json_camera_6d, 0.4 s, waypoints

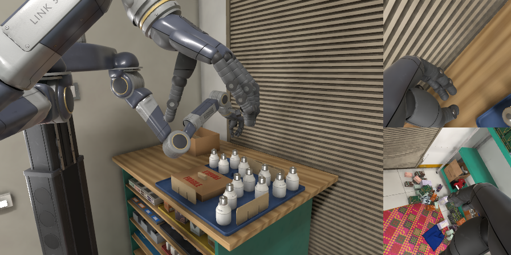R 24 -18 368, 4 97 25, 98 2 -22, 96, tips 15 -12 123, 21 106 124, 4 106 125, -13 107 122, -28 104 102. L 214 34 1251, -3 88 47, -83 24 -51, 13, tips 15 -33 124, 24 -61 125, 6 -61 125, -10 -40 66, -21 -39 60. Base. Camera 510, -4 -97 -25
{"right": {"position": [0.024, -0.018, 0.368], "rotation": [0.214, -0.255, 0.943, 0.976, 0.016, -0.217], "gripper": 0.096, "thumb": [0.015, -0.012, 0.123], "index": [0.021, 0.106, 0.124], "middle": [0.004, 0.106, 0.125], "ring": [-0.013, 0.107, 0.122], "little": [-0.028, 0.104, 0.102]}, "left": {"position": [0.214, 0.034, 1.251], "rotation": [0.559, 0.404, -0.724, -0.828, 0.238, -0.508], "gripper": 0.013, "thumb": [0.015, -0.033, 0.124], "index": [0.024, -0.061, 0.125], "middle": [0.006, -0.061, 0.125], "ring": [-0.010, -0.040, 0.066], "little": [-0.021, -0.039, 0.060]}, "base": [0.000, 0.000, 0.000]}

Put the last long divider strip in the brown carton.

{"right": {"position": [0.024, -0.018, 0.368], "rotation": [0.214, -0.255, 0.943, 0.976, 0.015, -0.217], "gripper": 0.096, "thumb": [0.015, -0.012, 0.123], "index": [0.021, 0.106, 0.124], "middle": [0.004, 0.106, 0.125], "ring": [-0.013, 0.107, 0.122], "little": [-0.028, 0.104, 0.102]}, "left": {"position": [0.265, 0.065, 1.174], "rotation": [0.587, 0.480, -0.652, -0.802, 0.236, -0.549], "gripper": 0.013, "thumb": [0.015, -0.033, 0.124], "index": [0.024, -0.061, 0.125], "middle": [0.006, -0.060, 0.125], "ring": [-0.010, -0.040, 0.066], "little": [-0.021, -0.039, 0.060]}, "base": [0.000, 0.000, 0.000]}
